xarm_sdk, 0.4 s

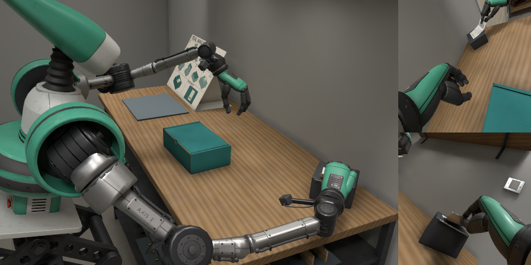R 737 -295 887, 70 51 -50, 40 30 87, 0, tips 15 45 122, 16 53 125, 7 44 64, -10 41 57, -22 41 52. L 647 98 958, 0 -1 -100, -71 70 0, 21, tips 15 -28 125, 21 -64 126, 4 -65 125, -13 -66 121, -27 -68 109. Base. Camera -34 -966 1452, 42 81 -42, 89 -45 1
right.set_servo_cartesian([736.7, -294.9, 886.6, 119.8, 0.5, 126.0])
right.set_gripper_position(0)
right.move_thumb(14.7, 45.0, 122.3)
right.move_index(16.4, 53.1, 125.3)
right.move_middle(6.6, 43.7, 63.5)
right.move_ring(-9.8, 41.4, 56.6)
right.move_little(-21.6, 40.6, 51.8)
left.set_servo_cartesian([647.3, 98.1, 958.2, -179.9, -0.5, -134.7])
left.set_gripper_position(190)
left.move_thumb(14.7, -28.5, 124.9)
left.move_index(20.6, -64.4, 125.7)
left.move_middle(4.4, -65.5, 125.0)
left.move_ring(-12.6, -65.6, 121.4)
left.move_little(-27.2, -67.7, 109.5)
base.move(0.0, 0.0, 0.0)

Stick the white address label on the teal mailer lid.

right.set_servo_cartesian([748.5, -286.0, 933.0, 119.9, 0.4, 126.0])
right.move_thumb(19.3, 72.0, 107.8)
right.move_index(23.4, 20.1, 105.3)
right.move_middle(6.5, 44.5, 63.1)
right.move_ring(-10.6, 42.1, 56.0)
right.move_little(-21.4, 41.4, 51.1)
left.set_servo_cartesian([647.4, 98.2, 957.9, -179.9, -0.5, -134.6])
left.move_thumb(14.7, -28.7, 124.9)
left.move_index(20.6, -64.3, 125.7)
left.move_middle(4.4, -65.3, 125.0)
left.move_little(-27.2, -67.6, 109.4)
base.move(0.0, 0.1, 0.0)
